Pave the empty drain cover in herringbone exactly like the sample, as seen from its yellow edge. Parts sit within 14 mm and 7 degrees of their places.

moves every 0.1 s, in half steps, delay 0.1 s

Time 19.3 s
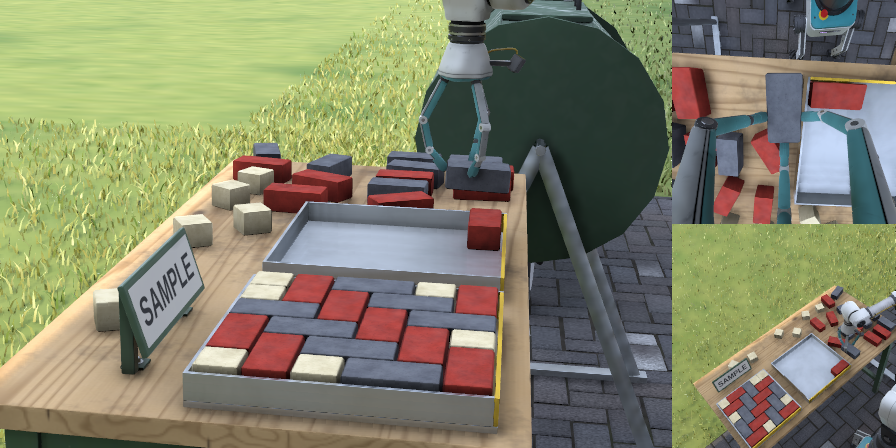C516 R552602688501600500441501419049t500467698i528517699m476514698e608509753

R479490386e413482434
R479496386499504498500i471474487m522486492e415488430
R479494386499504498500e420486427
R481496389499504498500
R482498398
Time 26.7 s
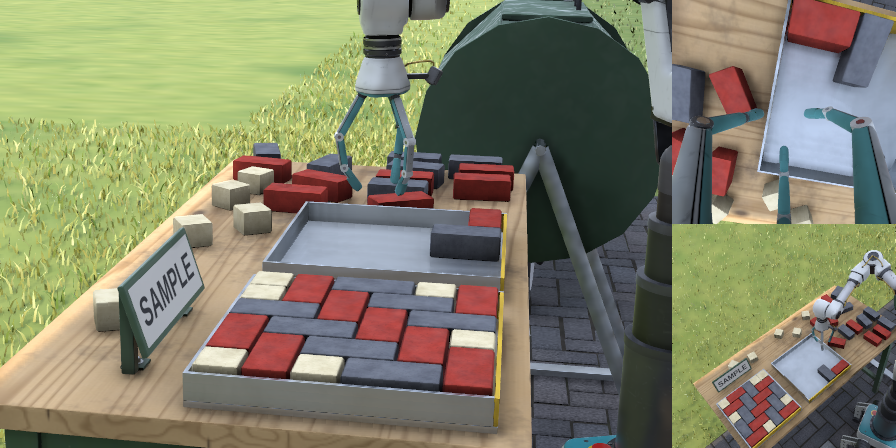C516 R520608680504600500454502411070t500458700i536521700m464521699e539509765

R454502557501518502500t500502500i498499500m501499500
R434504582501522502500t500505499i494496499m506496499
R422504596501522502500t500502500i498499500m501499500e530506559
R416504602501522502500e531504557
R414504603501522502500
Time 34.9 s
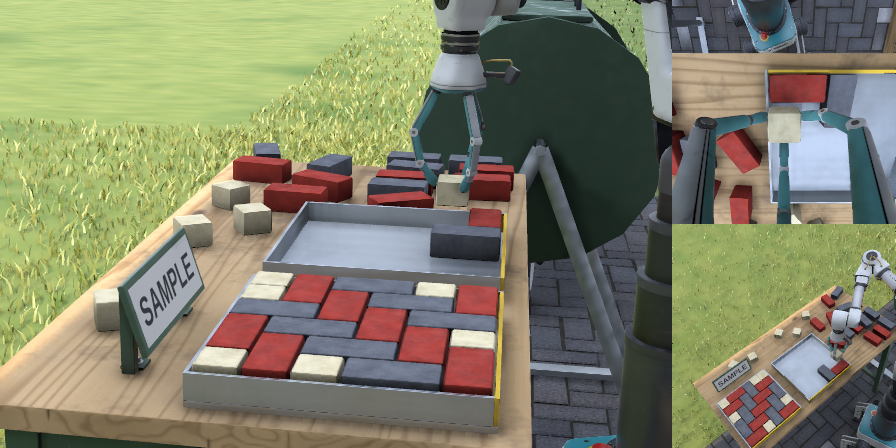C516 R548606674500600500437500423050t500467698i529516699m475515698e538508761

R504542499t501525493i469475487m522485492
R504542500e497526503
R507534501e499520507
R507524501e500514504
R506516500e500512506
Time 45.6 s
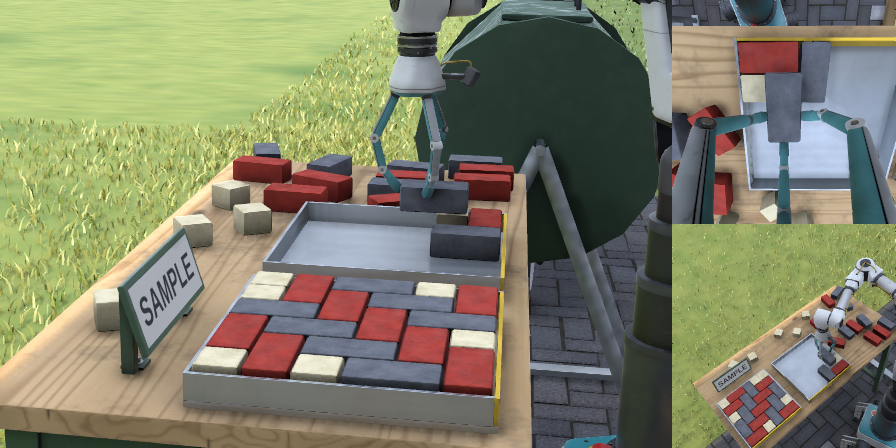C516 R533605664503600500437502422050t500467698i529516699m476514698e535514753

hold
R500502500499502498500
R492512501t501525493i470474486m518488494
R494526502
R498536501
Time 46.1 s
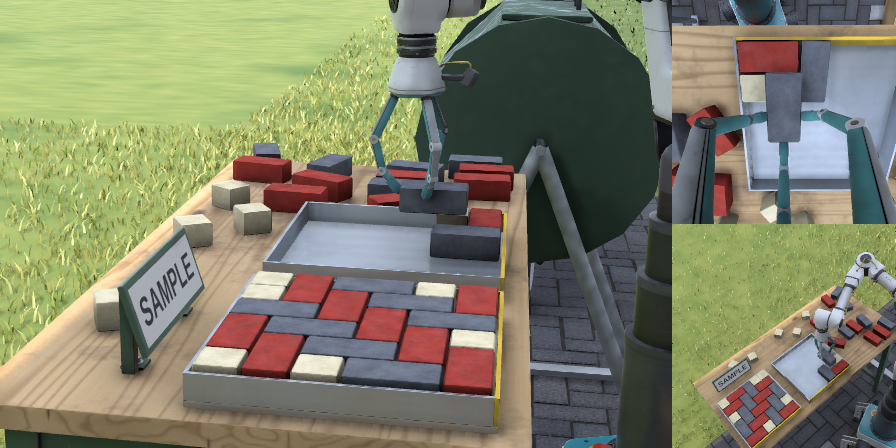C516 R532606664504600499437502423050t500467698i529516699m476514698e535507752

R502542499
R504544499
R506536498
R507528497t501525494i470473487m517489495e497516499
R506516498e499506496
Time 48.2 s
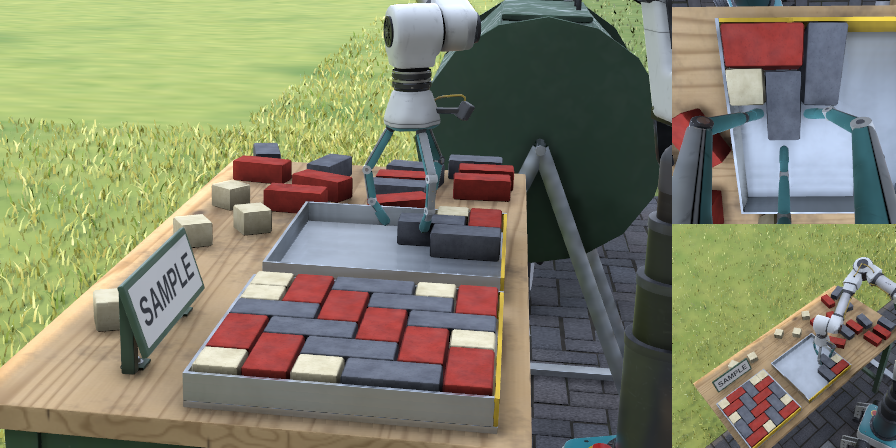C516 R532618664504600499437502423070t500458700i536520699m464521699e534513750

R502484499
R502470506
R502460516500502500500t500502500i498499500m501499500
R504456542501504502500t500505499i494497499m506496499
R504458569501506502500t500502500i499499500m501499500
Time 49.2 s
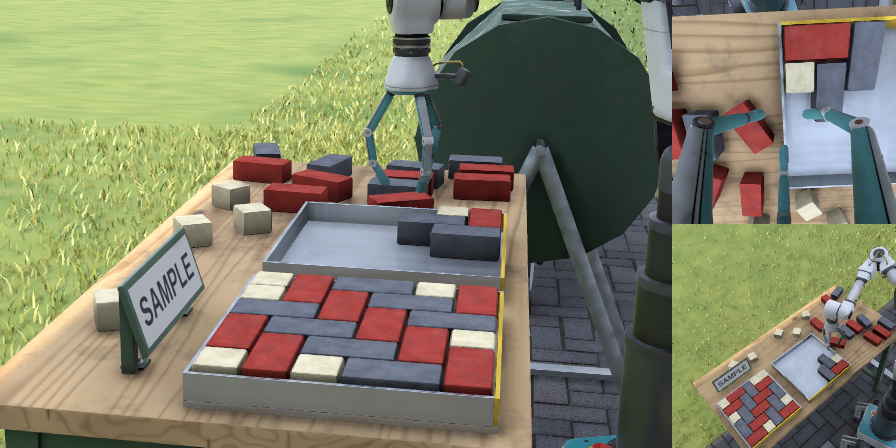C516 R532608691502600499433500426066t500461700i534519699m466520699e546507778

R507498626502506499500
R505498627503506501500
R505496627503506501500
R508498628503506501500e606522598
R507498626e610526592
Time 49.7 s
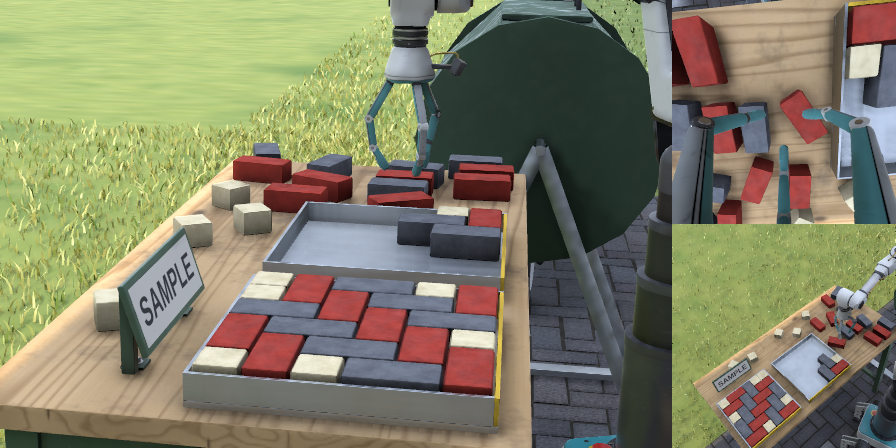C516 R533608718502600499430501429066t500461700i534519699m466520699e565512801

R507498626501506502500e619530582
R507498626
R506498629503506501500
R505498627503506501500
R504500623503506501500
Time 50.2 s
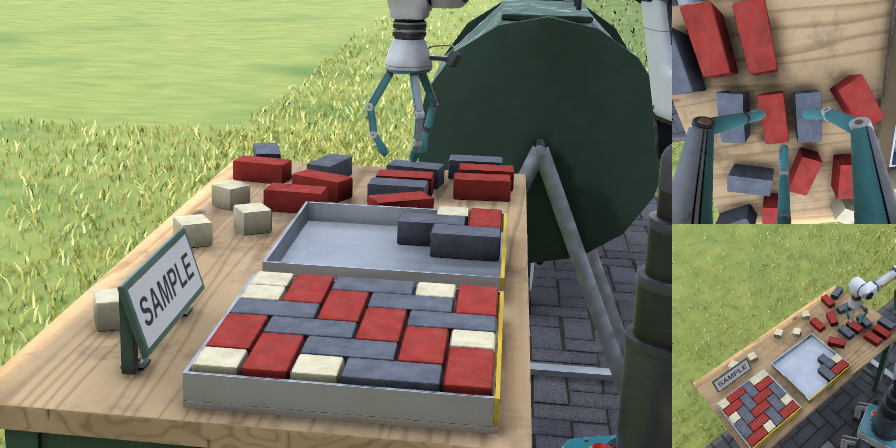C516 R534608746501600499427500432066t500461700i534519699m466520699e590519816

R506504614503506501500
R505510595
R505516573503504501500e562526514
R503518544e539522506
R501518525e521516505
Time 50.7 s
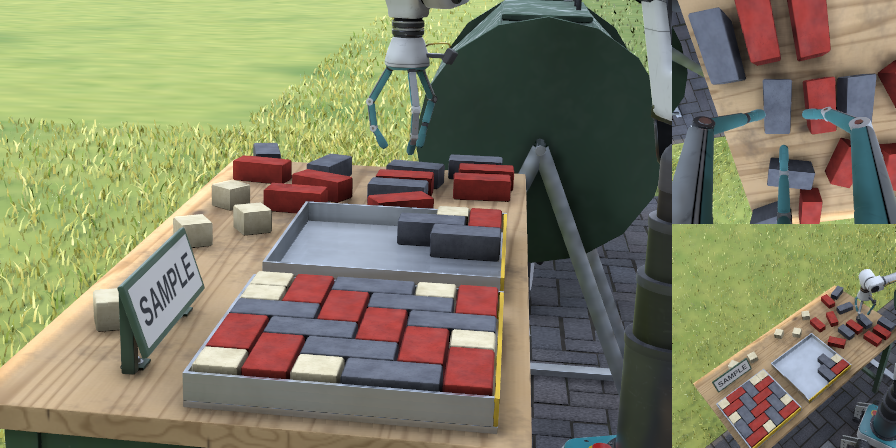C516 R534611766500600500425500434066t500461700i534519699m466520699e606525822

R501510508501502502500
R503506501
hold
hold
hold
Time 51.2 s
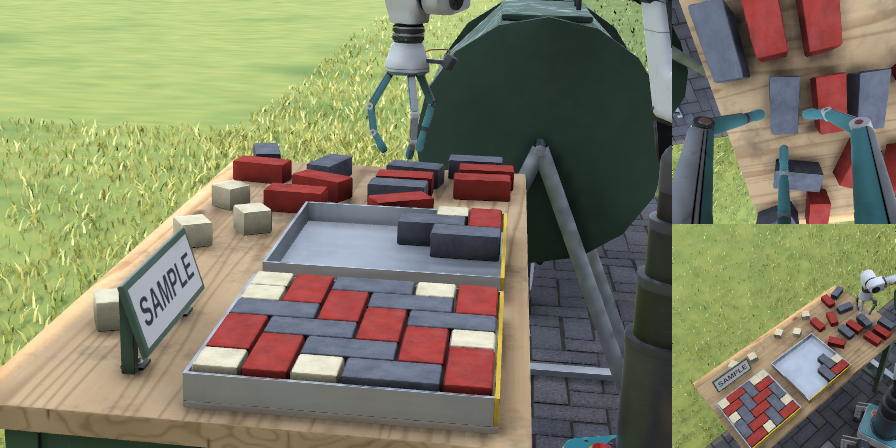C516 R534612767500600500424500435066t500461700i534519699m466520699e607526822

R503506497
R503514497
R503526497
R503534497
R503532497
R502524499t500503500i498499500m502499500
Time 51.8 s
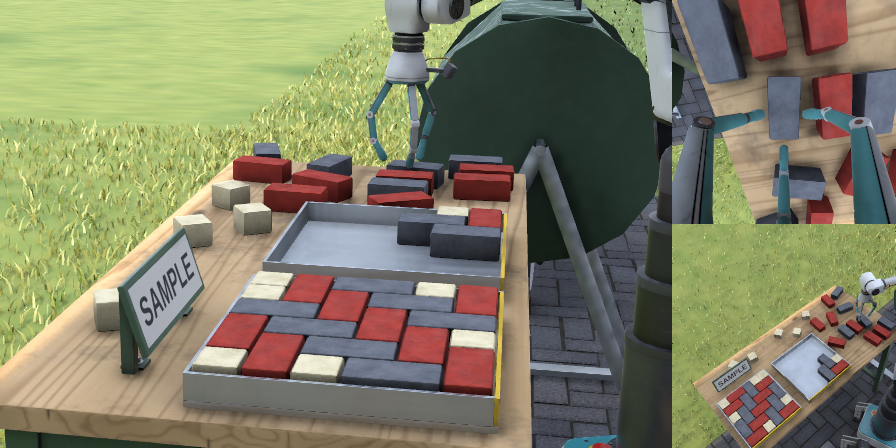C516 R534618767500600500424500435066t500461700i534519699m466520699e606526821

R502514499t500509500i493496500m507496500
R502508499t500512500i490494500m510494500
Rt500503499i496498499m503498499
Rt500511496i485491496m513493496
Rt500522493i474484491m525486492
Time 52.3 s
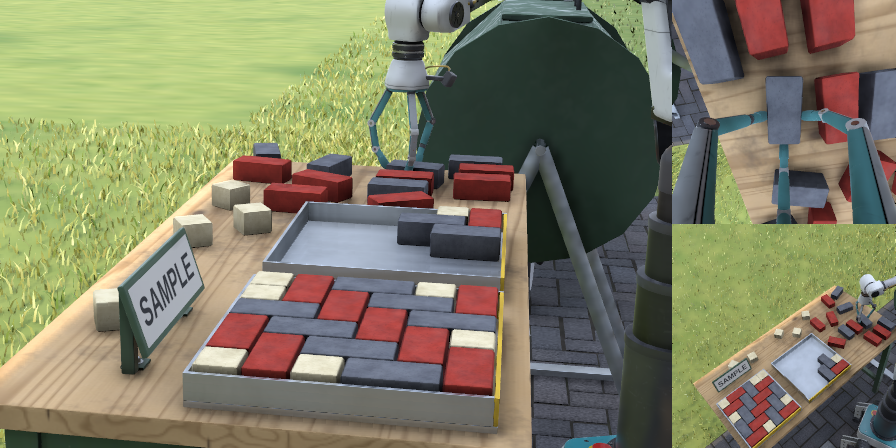C516 R534620767500600500424500435054t500466699i529518699m472516699e605526821

Rt500527492i468480488m531483489
Rm529483490
Rt500525493i470479489
Ri470478489
R501496497
R501494497
R501492497
R501486497
R504480499
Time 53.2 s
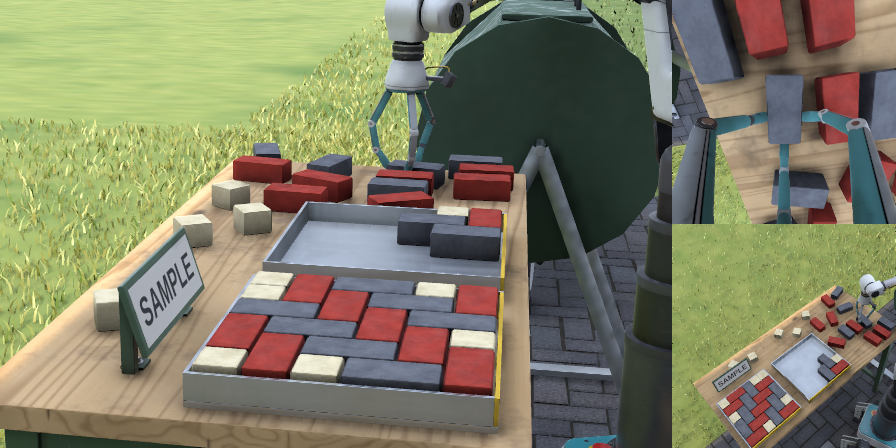C516 R534620767500600500424500435051t500468698i528518699m474515698e605526821

R504474499i470477489
R504468499i470476488m524486491
R500456496
R499442487
R497436467501498497500i470476488m523487493
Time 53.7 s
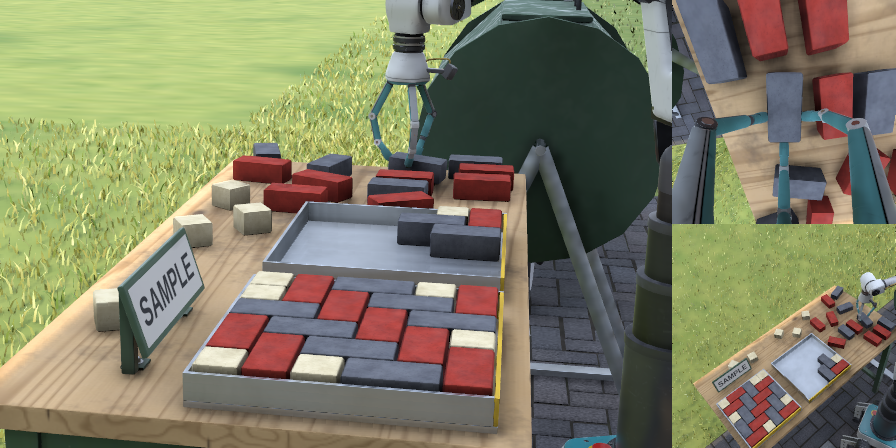C516 R534615767499600500424499435049t500468698i529517699m477514697e607526822

R494434442501494497500
R489442412
R486452389499492498500i470475488
R485466375499492498500
R485476370499492496500
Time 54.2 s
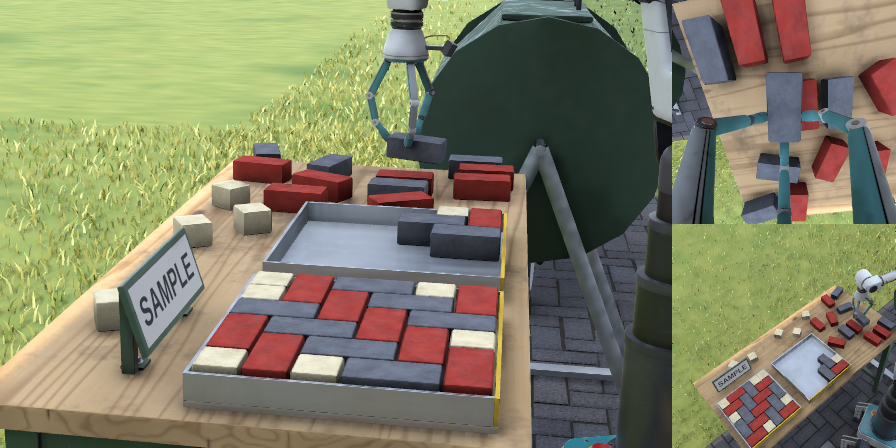C516 R532603751500600500427500432049t500468698i530516699m477514698e591519817

R485486370499494498500
R485490370497494499500i470475488m521486493
R485494370497494499500
R485494370497494499500
R485496370499492498500e401476413
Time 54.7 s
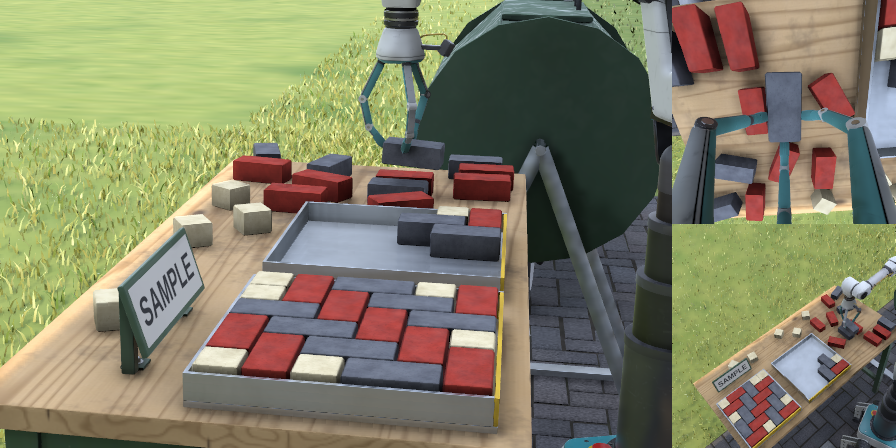C516 R528602724501600500430501429049t500468698i530516699m477514698e567512802

R483496371499492498500e409476407
R485494370499492498500t501525493i469474487m520487493e413478401
R484496373499494498500e421486400
R485494377497494499500t501525494m519487494e434488404
R489500386497494499500t501525494i470475488e442496407
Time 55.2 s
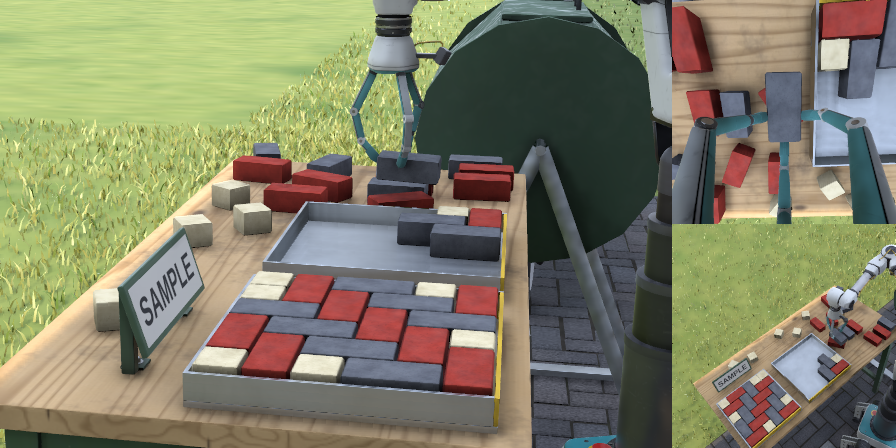C516 R524602697503600500434502425049t500468698i530516699m477514698e547507779

R492506404497494499500e456502421
R490508426497494499500t501526493i468474486m518488494e465504439
R496510452e481506462
R499506475
R502504488500498500500t501525493i470474487m517488495
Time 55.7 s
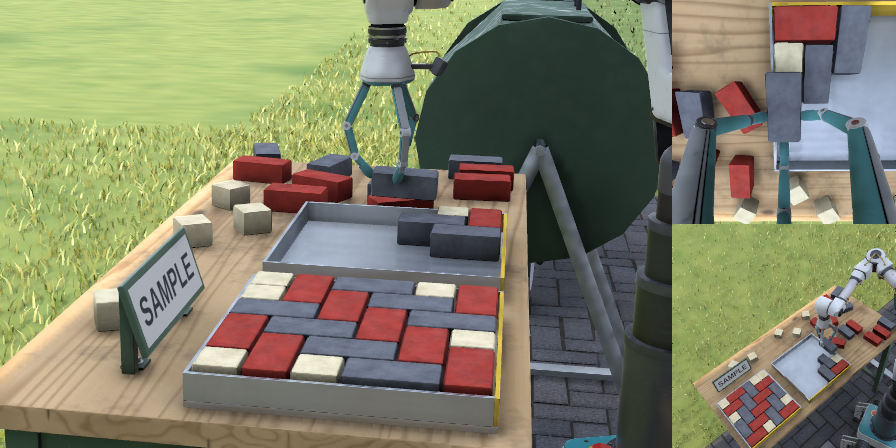C516 R522604680503600500437502422049t500467698i530516699m477514698e540507766

hold
Rt501525493i469473486
hold
hold
R497502499499502496500t501525493m516489495
R496510500498504494500
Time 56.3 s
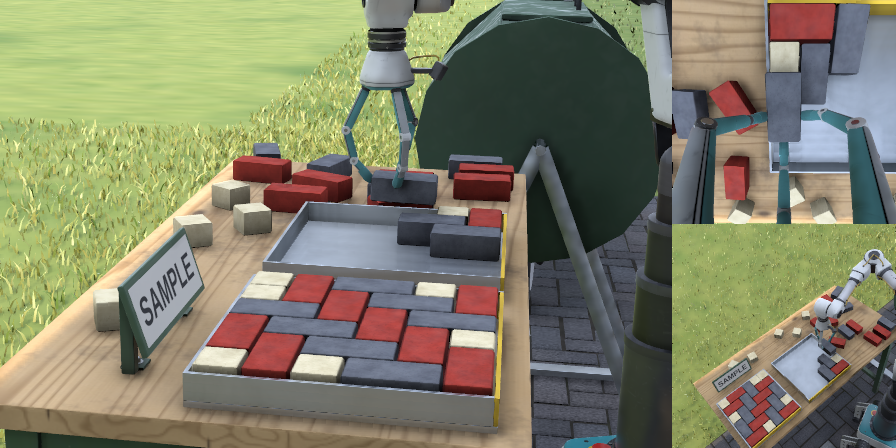C516 R522605679503600500438502422049t500467698i530516699m477513698e540508765

R496522500498504494500
R500534500
R502540499t501525494i470473487m515489496
R504542499t501525494
R506534498t501525493i470473486m514489496
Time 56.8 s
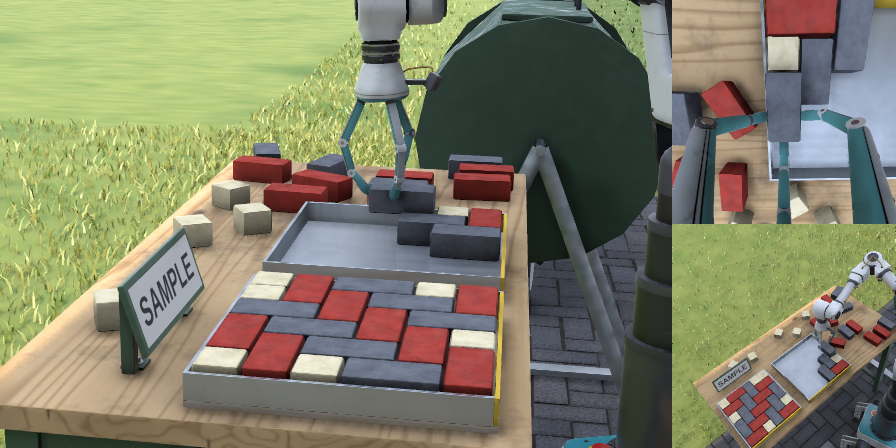C516 R521612679506600499436503423050t500467699i530516699m476513698e539513765

R507524497t501526493i469472486m514490496
R506514498t501525493
R506508498t501519495i476481491m511493497
R502504499t500506499i492493498m504497499
R502502499t500499500i501500500m499500500
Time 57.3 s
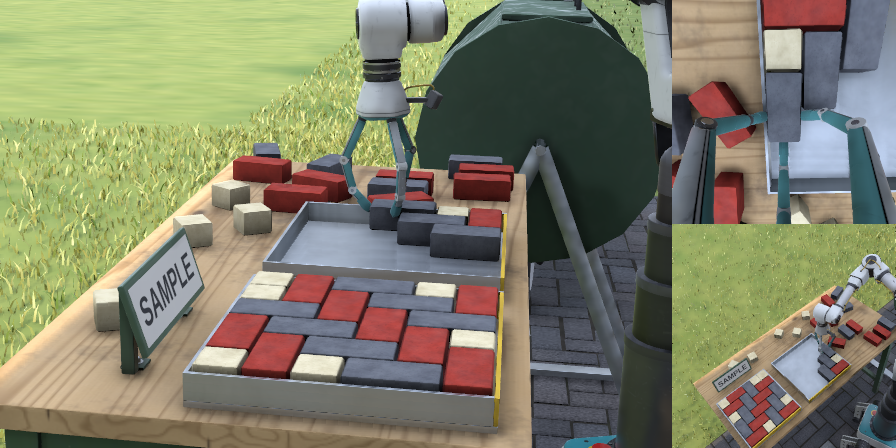C516 R522617679506600499436503423050t500467698i529516699m476513698e538515764

R500500500t500499500i501500500m499500500
R496500500t500498500i501500500m498501500
Rt500497500i502500500m498502500
Rt500494501i505502500m493504501
Rt500492501i505503500m491505501
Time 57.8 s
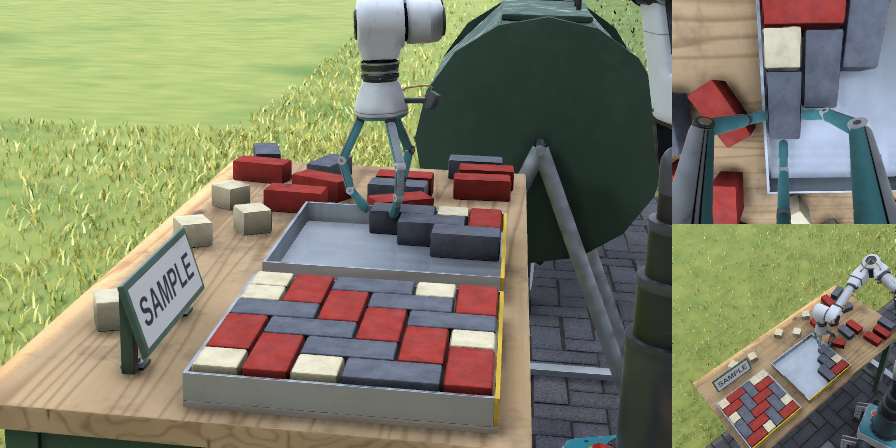C516 R521617679506600499436503423056t500464698i533518699m473515698e538515764

Rt500491501i503502500m493505501
Rm496503500
R502496499t500501500
R502492499t500503500
R501484504500498500500t500503500
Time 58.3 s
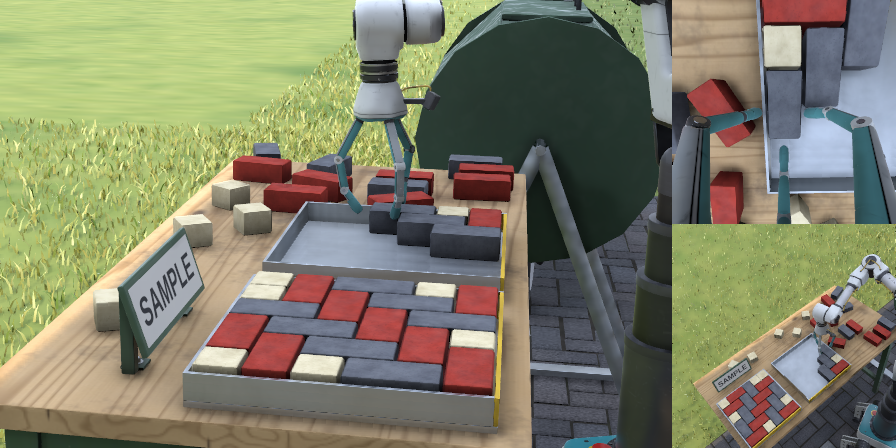C516 R521617679506600499436503423071t500456699i536520699m465520699e538515764

R494474517501492502500
R482462535501484502500t500502500i498500500m501499500e516476528
R465458563501476502500t500503500i495498500m504497500
R452460586501472502500t500510499i487493498m513493498
R444470604501470502500t500503500i497498500m503499500
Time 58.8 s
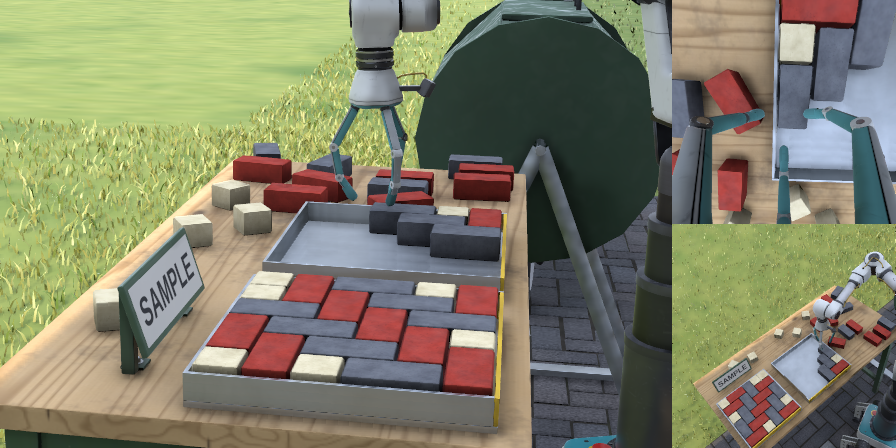C516 R517611686505600499444502417064t500461699i533519699m467519699e542511772

R439478612501470502500t500498501i504502501m496503501
R438488615501468502500e540500564
R438492615501468504500e541498559
R438496615501468504500
R438496615501470504500
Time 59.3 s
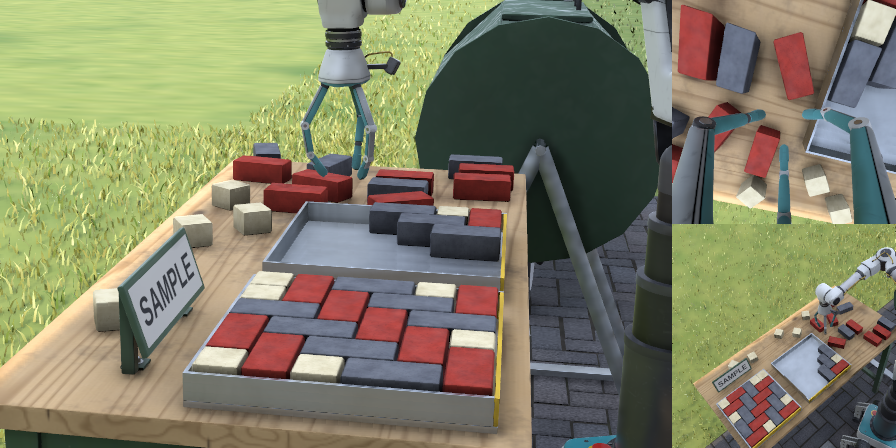C516 R503608710504600500464501407066t500461700i534519700m466520700e551511785

R438498615501470502500
R438498615501470502500
R438498615501468502500e524508529
R438496615501468504500e520504522
R437496613500468504500
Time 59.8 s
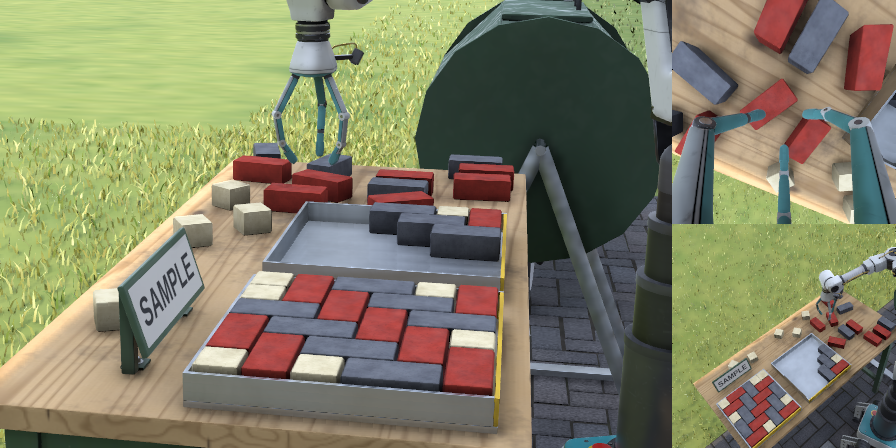C516 R490608735503600500486501401066t500461700i534519700m466520700e557513793

R439496612500468504500
R442500609501470502500
R446504603501470502500
R454510585501472504500e497508497
R466518565500474504500
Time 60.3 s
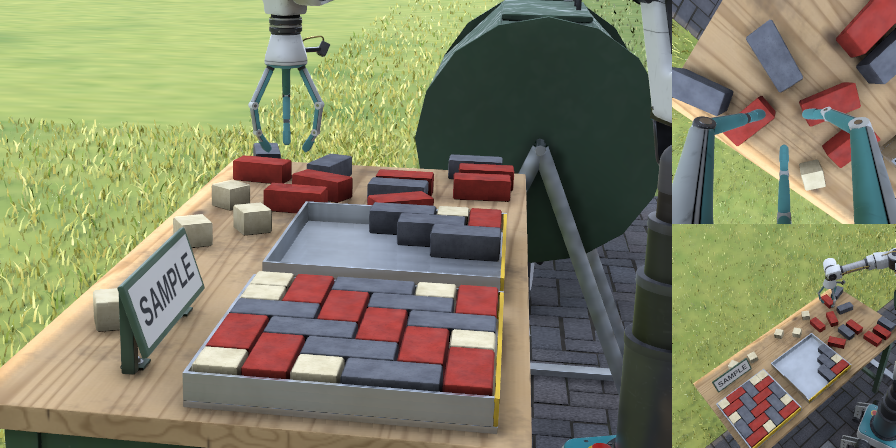C516 R476608759501600500509500400066t500461700i534519700m466520700e559515795

R479518540501482504500
R489516522501488502500
R497510508
R501504502
hold
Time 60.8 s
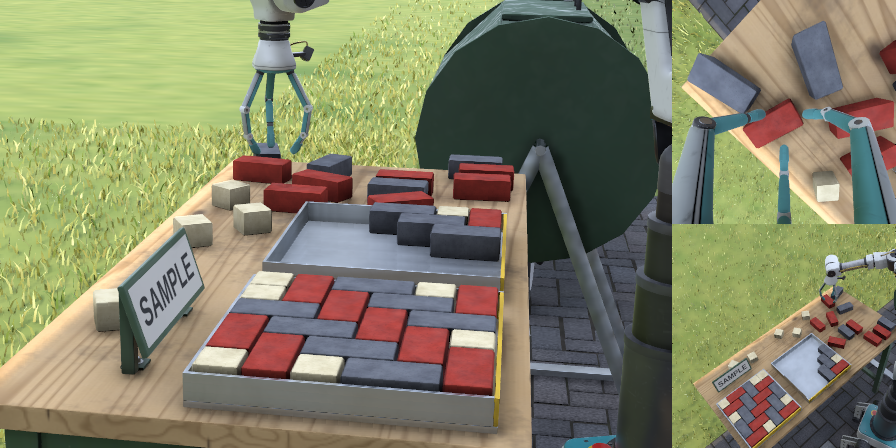C516 R472612767500600500520500402066t500461700i534519700m466520700e558516794

R503498497
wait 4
R503496497
hold
hold
R504504499
R506514498
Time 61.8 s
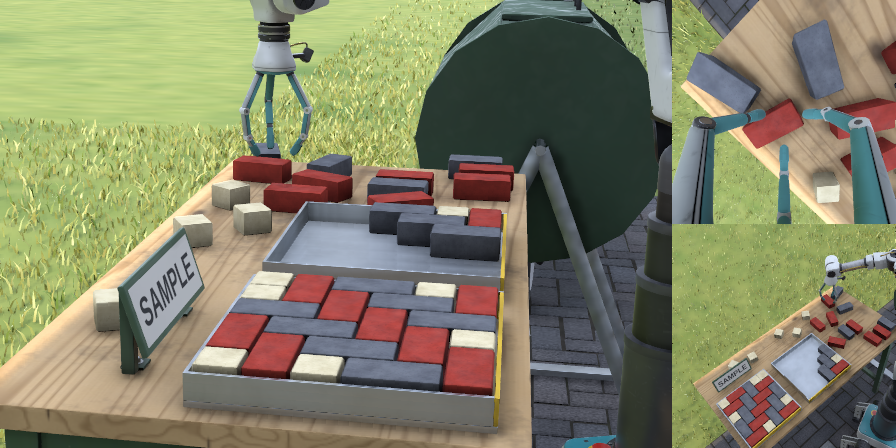C516 R472613766500600500520500402066t500461700i534519700m466520700e558517794

R506526498
R503532497500502500500
R501530497
R503524497t500504500i497499500m503498500
R504514499t500509500i492496500m507495500
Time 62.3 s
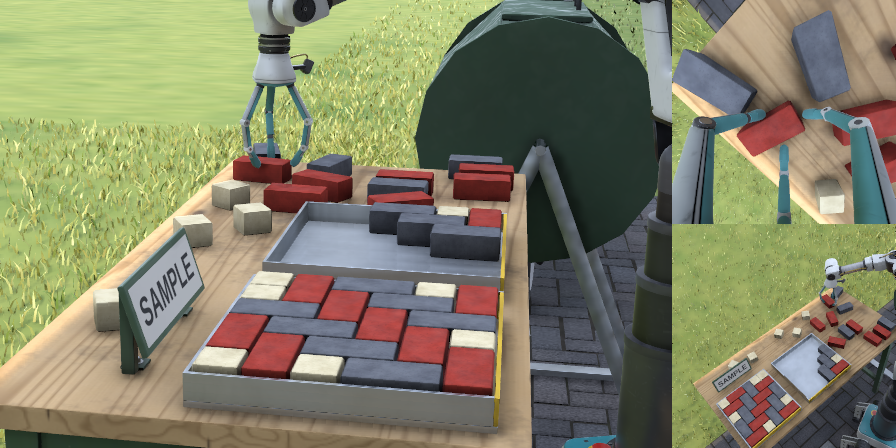C516 R473619766500600500519500402064t500462700i534519700m466520700e557519793

Rt500512500i489494500m511494500
R502500499t500506498i493496498m507496498
Rt500514495i484491495m518488494
Rt500524492i473484489m530481488
Rt500525492i471483489m531480488
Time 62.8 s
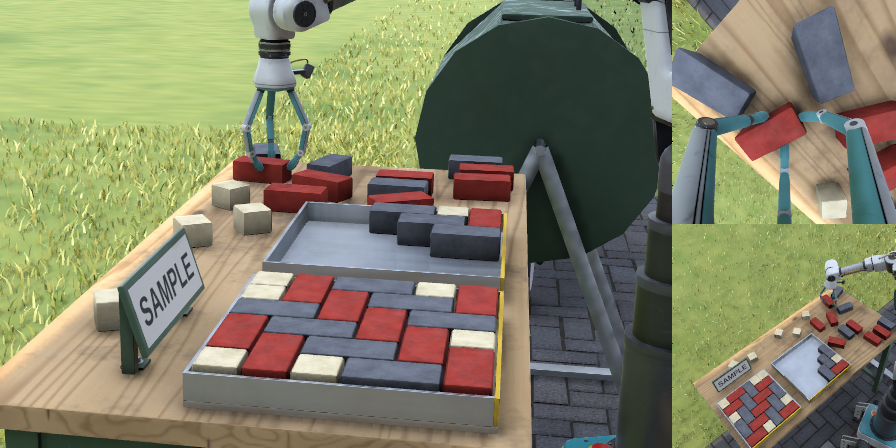C516 R473620766500600500519500402051t500468698i526515698m472518699e557520793

Rt500525493
Rm529479489
Rm529478489
hold
R503492497
R503490497
R503486497
R504480494500502500500t500524494i473485491m529477489
